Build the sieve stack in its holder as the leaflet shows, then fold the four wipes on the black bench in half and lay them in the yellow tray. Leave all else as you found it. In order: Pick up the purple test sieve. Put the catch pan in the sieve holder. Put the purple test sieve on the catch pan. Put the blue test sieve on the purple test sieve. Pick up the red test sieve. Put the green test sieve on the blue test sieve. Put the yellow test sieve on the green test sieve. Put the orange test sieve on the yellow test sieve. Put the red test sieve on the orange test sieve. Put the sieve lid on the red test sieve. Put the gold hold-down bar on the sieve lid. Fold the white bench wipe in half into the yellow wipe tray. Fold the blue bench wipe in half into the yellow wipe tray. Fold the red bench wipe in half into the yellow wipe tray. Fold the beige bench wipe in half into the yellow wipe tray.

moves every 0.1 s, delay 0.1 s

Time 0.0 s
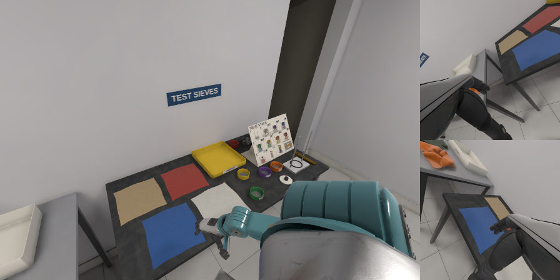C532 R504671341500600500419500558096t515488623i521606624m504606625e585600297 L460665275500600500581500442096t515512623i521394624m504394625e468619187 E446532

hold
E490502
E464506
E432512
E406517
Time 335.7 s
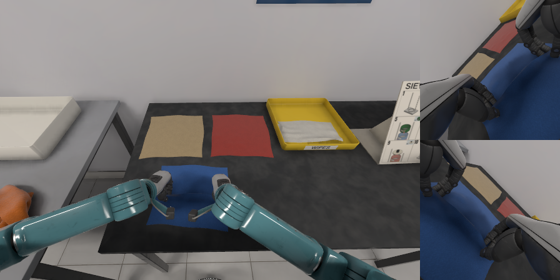C548 R512638311500600500496500600005t515534626i521557626m504552626e576608253 L469638313501600500487500401004t515464625i521444625m504447626e399589258 E500548

Ri500494499 Li500506499
Ri500494498 Li500506499m500504499
Rt500508498i500497499m500498499 Lt501496499i500503499m500501499
Rt501512497i500496499m500497498 Lt501491497i499504498m500503498
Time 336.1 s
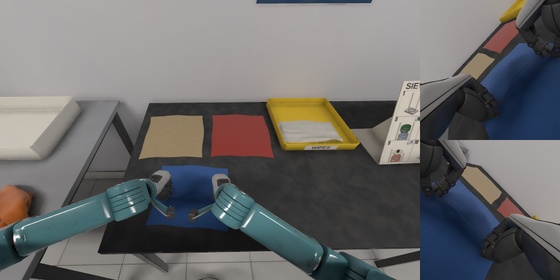C548 R512638311500600500496500600000t515533625i521550625m504548626e576608253 L469638314501600500487500401000t515465625i521449626m504451626e399589257 E500548

Rt501515496i499495498 Lt501486496i499506497m500504498
Rm500497498 Lt501485496i499506498
Ri499493497m500496498
hold
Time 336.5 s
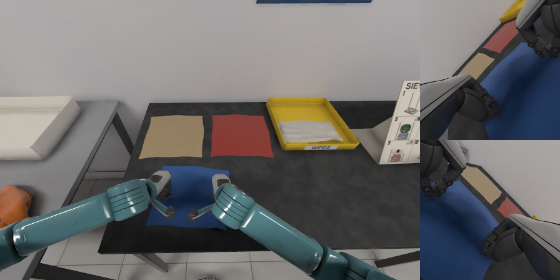C548 R512638311500600500496500600000t515537625i521550625m504547625e576608253 L469638313501600500487500401000t515465625i521451625m504451626e399589257 E500548

Lm501505497
Lt502485495
hold
Lm500506498
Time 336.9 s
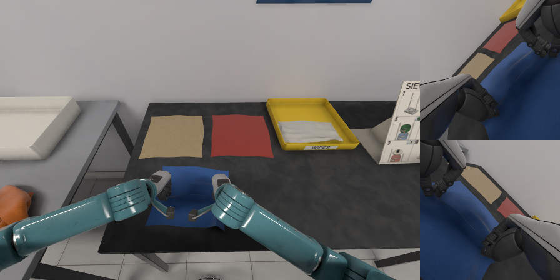C548 R512638311500600500496500600000t515537625i521551625m503547625e576608253 L469638313501600500487500401000t515464625i521450626m505451626e399589257 E500548

R500499501 L499498500
R500495501500501500500 L499494500
R500490500 L500490501
R500487500 L500487501500501501500i500507497
R501485500501501500500 L500485501
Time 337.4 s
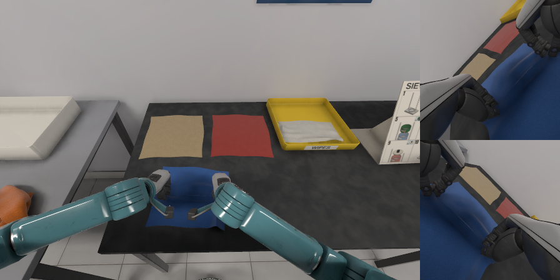C548 R512636311500600500497500600000t515537625i521550625m503547625e576608253 L469636313500600500487500401000t515464625i521450626m504452626e399589258 E500548

R500483501 L500483501501501500500
R500481501502500499500 L500481500502500499500t501486496
R500479500503500499500 L500479501503500500500
R500477501503500500500 L500476502504500500500
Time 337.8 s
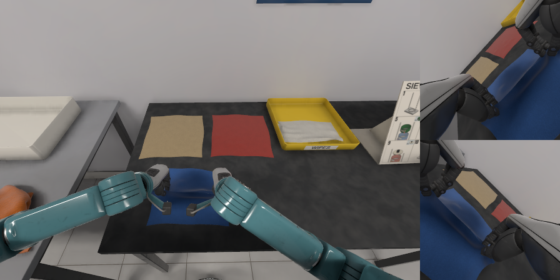C548 R512628311500600502498498600000t515537625i521550625m503547625e574607255 L469628313500600501486501401000t515464625i522449626m504451627e398587259 E500548

R500475502503500500500 L500475502504500499500
R501474503504500500500e497495512 L499475502504500499500
R501474503505500500500e498495512 L500474503504500500500
R501476503505500500500e496495511 L500475503504500500500
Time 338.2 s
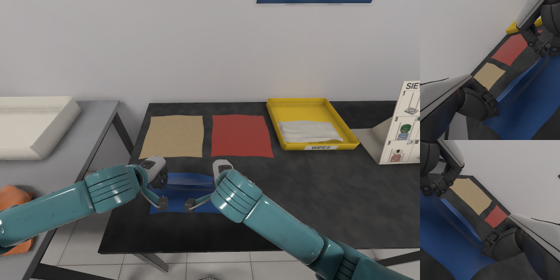C548 R512618312500600507498493600000t515537625i521550625m503547625e573606259 L469618315501600508486508401000t515463625i522449626m504451627e397585261 E500548

R500477504504500500500e495495510 L500476504505500499500e498492507
R500478505504500500500e495495510 L500478505505500499500e498492507
R501481505504500500500e496495510 L500481505504500500500
R501484505504500500500e497495509 L500484505503500500500
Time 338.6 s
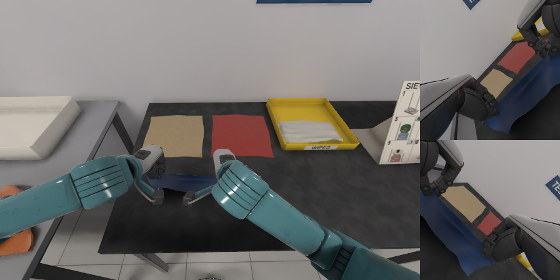C548 R512608314499599514498486599000t515537625i521550625m503547625e571604264 L469607317502599515486515402000t515463625i522449626m504451627e397582264 E500548

R501485505504500500500 L500486505503500499500
R500487504503500500500 L500488504503500499500
R500489504502500500500 L500489504
R500492503 L500492503502500500500
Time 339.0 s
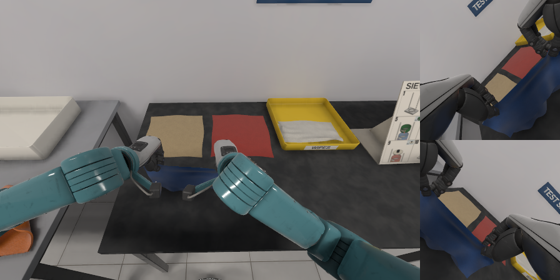C548 R513601316499598519498481598000t515537625i521550625m503547625e570602267 L469601319503598519487519403000t515463625i522449626m504451627e397580266 E500548

R500497501501500500500
L500499500
hold
hold
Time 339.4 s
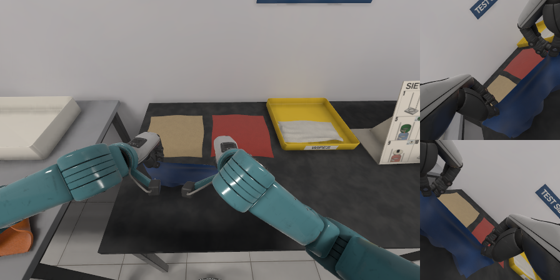C548 R513599317499598521498479598000t515537625i521550625m503547625e569602268 L469599320503598521487521403000t515463625i522449626m504451627e397580267 E500548

hold
hold
hold
hold
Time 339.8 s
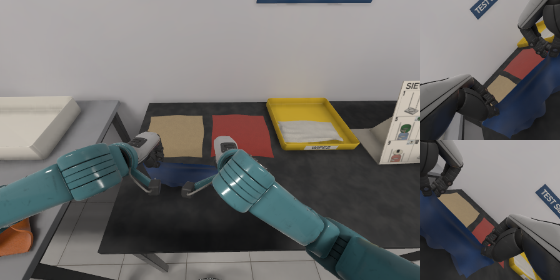C548 R513599317499598521498479598000t515537625i521550625m503547625e569602268 L469599320503598521487521403000t515463625i522449626m504451627e397580267 E500548

hold
hold
hold
hold
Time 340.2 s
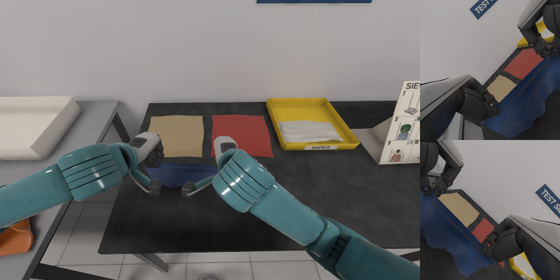C548 R513599317499598521498479598000t515537625i521550625m503547625e569602268 L469599320503598521487521403000t515463625i522449626m504451627e397580267 E500548

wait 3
B501498500
B502491499
B504480497
B507470495
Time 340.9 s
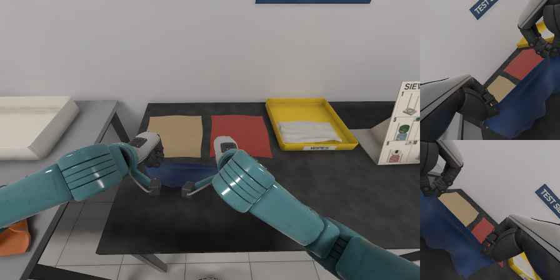C548 R513599317500598521498479598000t515537625i521550625m503547625e569602268 L470599320503598521487521403000t515463625i522449626m504451627e397580267 E500548

R503500501 B509461494
B511453493
B512446492
B513441491
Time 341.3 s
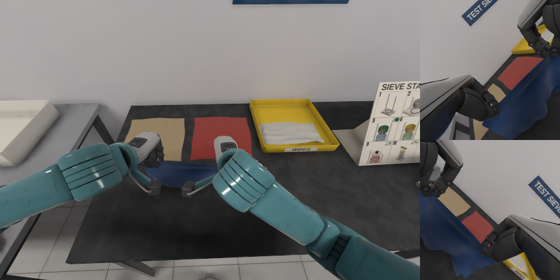C548 R513599317499598521498479598000t515537625i521551625m503547625e567602267 L470599320503598521487521403000t515463625i522449626m504451627e394580266 E500548

B514438491
B514436491
B514436491
B514438491
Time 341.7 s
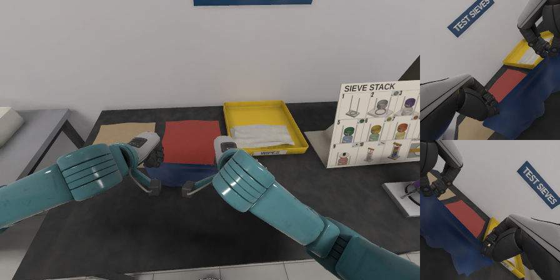C548 R513599317499598521498479598000t515538625i521551625m503547625e566602267 L469599319503598521487521403000t516462625i522449626m504452626e393580266 E500548

B513441491
B512446491
B511452493
B509460494
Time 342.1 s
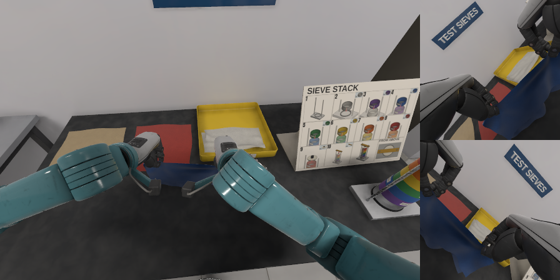C548 R513599317499598521498479598000t515538625i521551625m503547625e569602268 L469599319503598521487521403000t516462625i522449626m504452626e397580267 E500548

B507468495
B505478497
B503488498
hold
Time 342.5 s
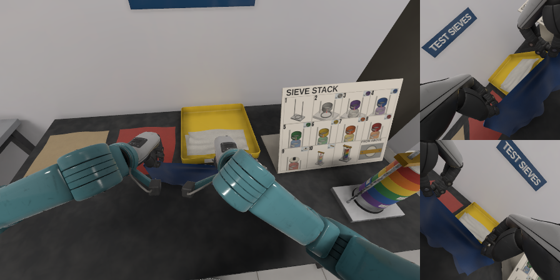C548 R512599317499598521498479598000t515538625i521551625m503547625e568602268 L469599319503598521487521403000t516462625i522449626m504452626e396580267 E500548

hold
hold
hold
hold
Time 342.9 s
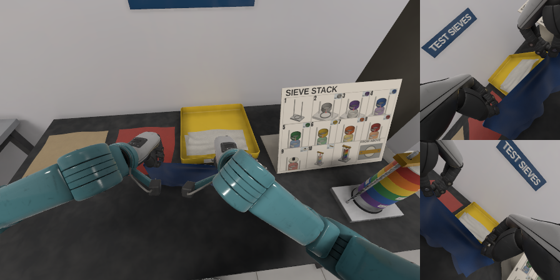C548 R513599317499598521498479598000t515538625i521551625m503547625e570602268 L470599320503598521487521403000t516462625i522449626m504452626e397580267 E500548

R500500500 L500500500
R501499502 L501499502
R505495510501499500500 L505495509501499500500
R509490518502498500500 L508491516502498500500
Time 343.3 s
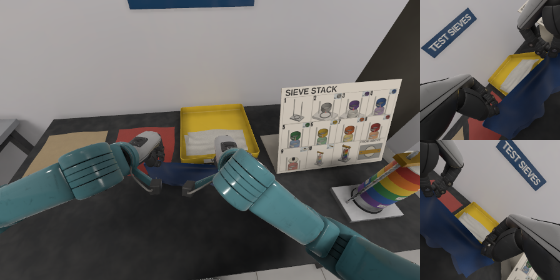C548 R513599318499598521498479598000t515538625i521551625m503547625e569601268 L470598320503598521487521403000t516462625i522449626m504452626e398580268 E500548

R512488523502498500500 L510489520502498500500
R512489524502498500500 L511489521502498500500
R512490525502498500500 L511489522502498500500
R512490527502498500500e516488513 L511489523502498500500
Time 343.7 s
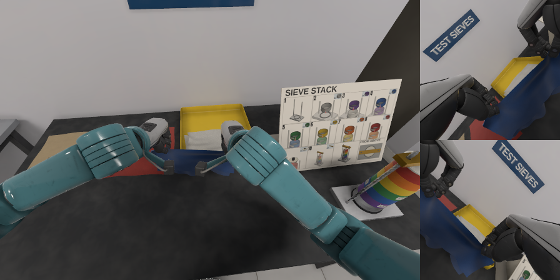C548 R517594327499597524495476597000t515538625i521551625m503547625e573599272 L475594329502597524490524403000t517462625i522449626m504453626e404580274 E500548

R513491529502497500500e518486513 L512491525502497500500
R514492531503497500500e515489510 L512493527503497499500
R514494533503497501500e513491507 L513495529503497499500
R515496535503497501500e512491507 L513497531503497500500
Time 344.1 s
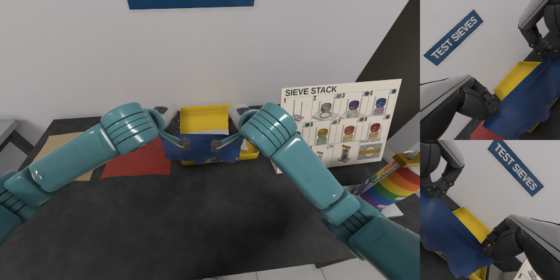C548 R523590340498596527491473596000t515538625i521551625m503547625e578594277 L480590340502596527494527404000t517462625i522449626m504453626e412579281 E500548

R516497537503497500500e512491507 L515497533503497500500
R516498538503497500500e511490507 L516498534503497500500
R515498539503497501500 L515498535503497500500
R514498539503497501500 L513499534503497500500
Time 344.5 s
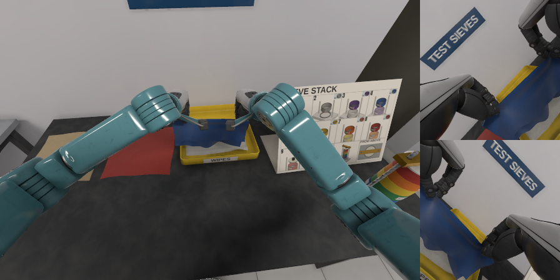C548 R528589354496596529487471595000t515538625i521550625m503547625e583590280 L485589353500595530498530405000t517461625i522449626m504453626e421577287 E500548

R511499538503497501500 L509500534504497500500
R508499537504497501500 L506500533504497500500e514492509
R504501535504498500500 L503502531503498499500
R503503534503499500500 L501503530503499499500
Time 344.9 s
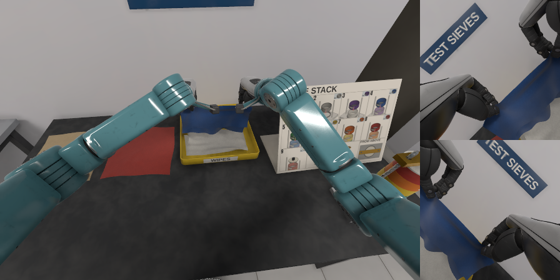C548 R532589372494594533483466593000t515538625i521550625m503547625e584585284 L490589369499594534502534406000t517461625i522449626m504453626e430573292 E500548

R501504532503499501500 L499505529503500500500
R500506531503499501500 L499507528503500500500
R500509529503500500500 L498509527503499500500
R499509527503500500500e493488509 L498509525503499500500
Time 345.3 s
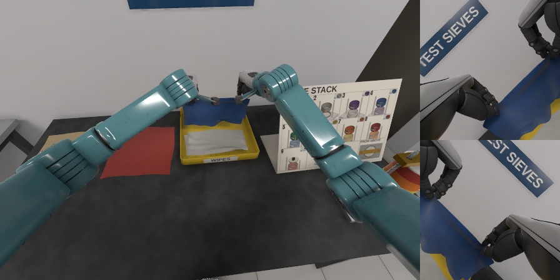C548 R532591386492593536482463591000t515538625i521550625m503547625e579580289 L490591381499593537503537407000t517461625i522449626m504453626e435571294 E500548

R499509526503500500500e493486509 L497509524503500500500
R499508523503500501500 L497508521503500500500
R499506514 L497506513
hold
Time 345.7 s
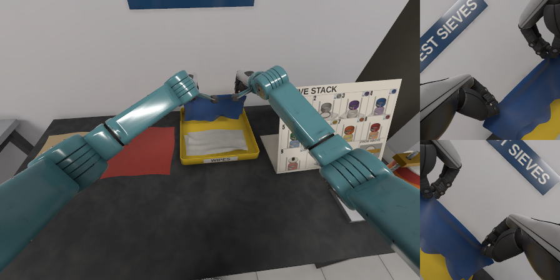C548 R532595396492592539482460590000t515538625i521550625m503547625e575575293 L489595391498592540504540409000t517461625i522449626m504453626e440569296 E500548

hold
hold
hold
hold
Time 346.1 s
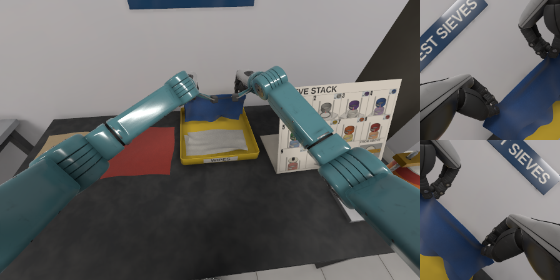C548 R532595396492591540482459590000t515538625i521550625m503547625e575575293 L489595391498591541504541409000t517461625i522449626m504453626e441569296 E500548

hold
hold
hold
hold
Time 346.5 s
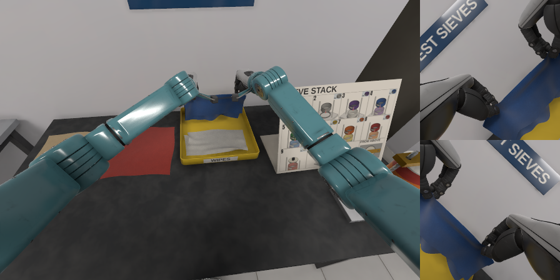C548 R532595396492591540482459590000t515538625i521550625m503547625e575575293 L489595391498591541504541409000t517461625i522449626m504453626e441569296 E500548

hold
hold
hold
hold
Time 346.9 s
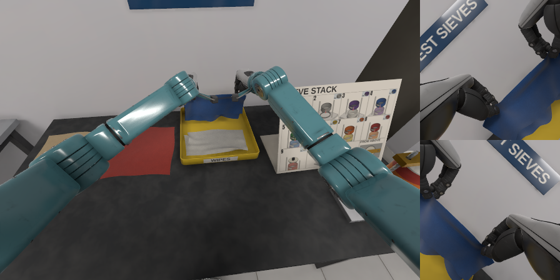C548 R532595396492591540482459590000t515538625i521550625m503547625e575575293 L489595391498591541504541409000t517461625i522449626m504453626e441569296 E500548

hold
hold
hold
hold
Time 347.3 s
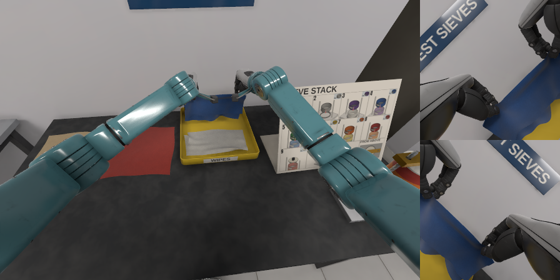C548 R532595396492591540482459590000t515538625i521550625m503547625e575575293 L489595391498591541504541409000t517461625i522449626m504453626e441569296 E500548

hold
hold
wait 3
R500502506501500500500 L499502506501500500500
R500505512502499500500 L499505512
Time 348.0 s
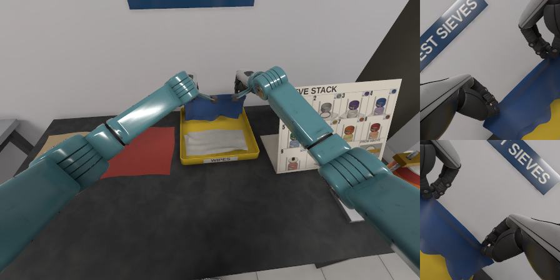C548 R532595396492591540482459590000t515538625i521550625m503547625e575575293 L489595391498591541504541409000t517461625i522449626m504453626e441569296 E500548

R499507514502500500500 L499506514502500500500
R499507514502500500500 L499507513503500500500
R499508513502500500500 L499509513
R499510513502500500500 L499511513502500500500
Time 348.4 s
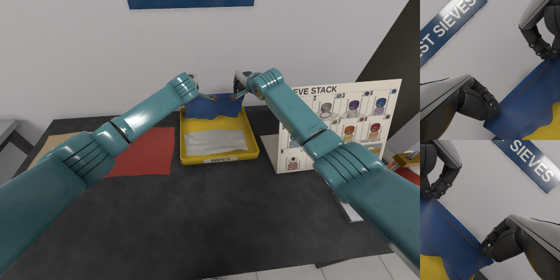C548 R531597402491590542482457589000t515538625i521550625m503547625e571572295 L489597397498590543504543410000t517461625i522449626m504453626e444568296 E500548

R499512511502500500500 L498513511
R499514508502500500500 L499514508
R500515501 L500514501501500500500
R501515493 L501515493
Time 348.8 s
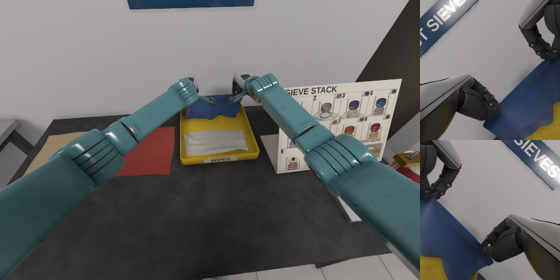C548 R531603407491589544482455587000t515538625i521550625m503547625e566569297 L488603401498590545504545411000t517461625i522449626m504453626e450567297 E500548

R502515487 L501516487
R502515485 L501515485
R502514483 L502514483e487513493
R502512481 L501513482
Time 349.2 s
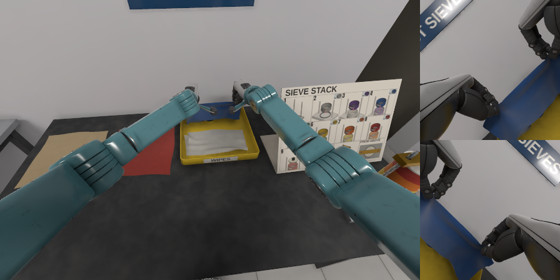C548 R531609402491589545482454587000t515538625i521550625m503547625e568576293 L489609397498589545504545411000t517461625i522449626m504453626e447573294 E500548

R503511480 L502511480
R503510480 L502510479
R503510480 L502509480
R502510480 L502509480
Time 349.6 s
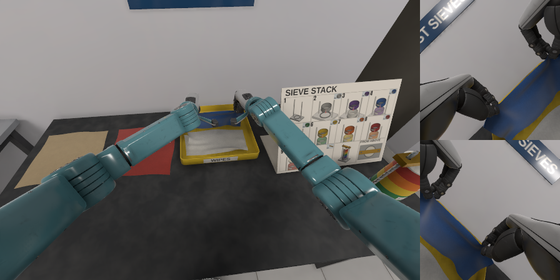C548 R532614394491589545482454587000t515538625i521550625m503547625e574585286 L490614388498589545504545411000t517461625i522449626m504453626e442579291 E500548

R502511481 L502511481
R502511482 L502512482
R503513483 L502513483
R502514484 L502513484e494508493
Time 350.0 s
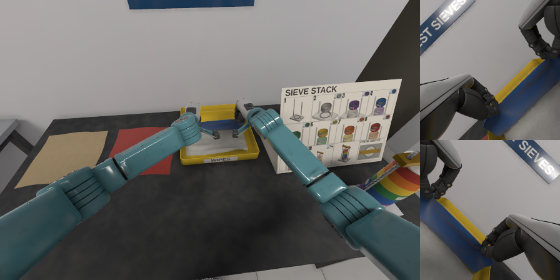C548 R533618386491589545482454587000t515538625i521550625m503547625e578592279 L491618381498589545504545411000t517461625i522449626m504453626e439584286 E500548

R502514485 L502514485
R502514486 L502513486
R502513487 L501513486
R501512487499500500500e506505490 L501513487499500500500
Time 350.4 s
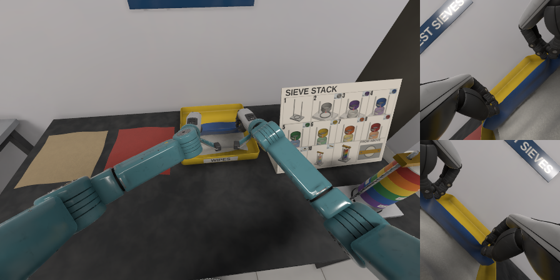C548 R534624379491589545482454587000t515538625i521550625m503547625e580596273 L492624374498589545504545411000t517461625i522449626m504453626e437588283 E500548

R501513488 L501513488
R502512489499500500500 L501512489499500500500
R502512489 L501512489
R501510489499500500500 L501510489499500500500
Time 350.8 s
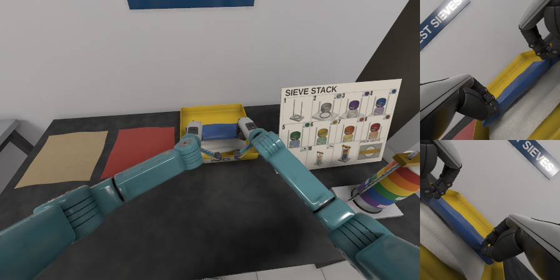C548 R535630373491589544482455588000t515538625i521550625m503547625e581599269 L492630368498590544504544410000t517461625i522449626m504453626e436591280 E500548

R501510489498500499500 L501509489498500500500
R501508490 L501508490
R501505493 L501505494499500500500
L500502497
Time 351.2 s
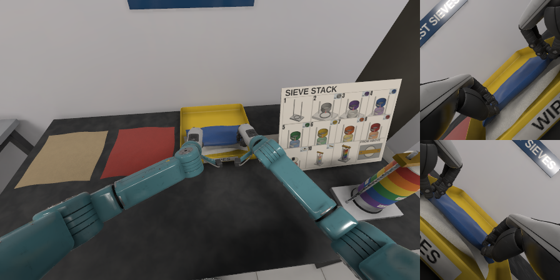C548 R535634369492590542482457589000t515538625i521550625m503547625e582601265 L493634364498590543504543410000t517461625i522449626m504453626e435593277 E500548

R500500500499500500500
hold
hold
hold
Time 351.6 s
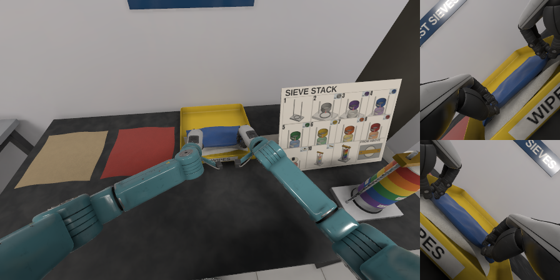C548 R535634368492591541482458589000t515538625i521550625m503547625e583601265 L493634363498591542504542409000t517461625i522449626m504453626e435594277 E500548

hold
Rt501510497i499495498m501499499 Lt499490496i498506497m500502498
Rt500503499i500502500m501506500 Lt499497498i499499499m500495499
Rt500495499i500512501m501511499 Lt498505500i500489501m500487500
Rt500492500i500512500m500512500 Lt498509500i500489500m500486500
Ri500510499m500511500 Lm500488500
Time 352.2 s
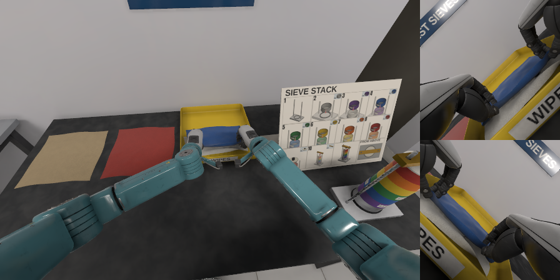C548 R535634368492591541482458589004t515537624i521557626m504554624e583601265 L493634363498591542504542409004t516463624i521443626m504445625e435594277 E500548

R500500500m500507501 Lm500494500
Ri500501500 Lt500502500
hold
hold
hold
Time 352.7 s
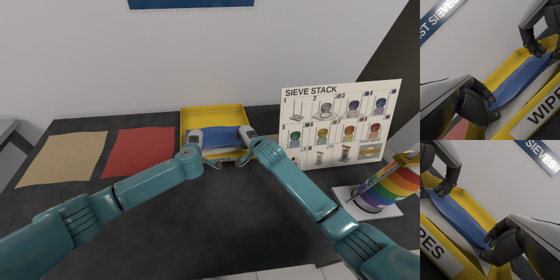C548 R535634368492591541482458589018t515530624i521563625m504563625e583601265 L493634363498591542504542409018t515470624i521436626m504437625e435594277 E500548

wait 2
R500500500498500500500 L500500500498500500500
R500500499494500499500 L500499499494500500500
R500499498491500498500 L501499498491500499500
R500498497490500498500 L501499498490500499500
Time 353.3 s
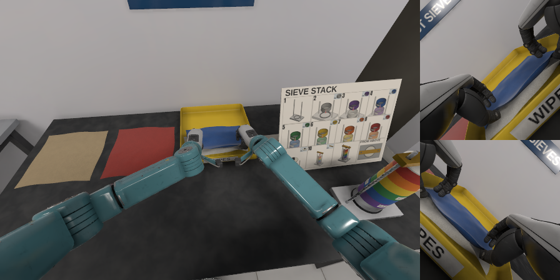C548 R535634368492592538482461590018t515530624i521563625m504563625e583600266 L493634363498592539504539408018t515470624i521436626m504437625e435593278 E500548

R500498497490500498500 L501498497489500500500e500492509
R500499496489500498500 L500498496488500500500
R501499495488500498500 L500499495488500500500
R501498494488500498500 L501498494488500499500
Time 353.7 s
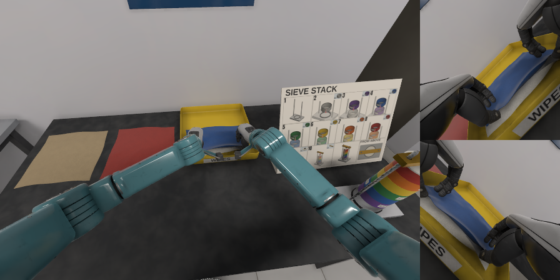C548 R536634365496598521481478596018t515530624i521563625m504563625e583597271 L493633360499598521504521402018t515470624i521436626m504437625e436590281 E500548

R501496493488500498500 L501497493488500499500
R500495493489500498500 L501495493489500500500
R500491493491500498500 L501491493491500500500
R501485493494500499500 L501485493494500500500
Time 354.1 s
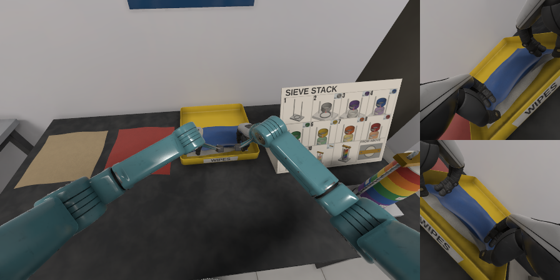C548 R536632362499600505480495598018t515530624i521563625m504563625e583594275 L494632356500600505504505400018t515470624i521436626m504437625e437588283 E500548

R501481493 L501480493497500500500
R501480492 L500480492
R500481492501500500500 L499482492501500500500
R498483492e507497500 L498483492502500500500e492496501
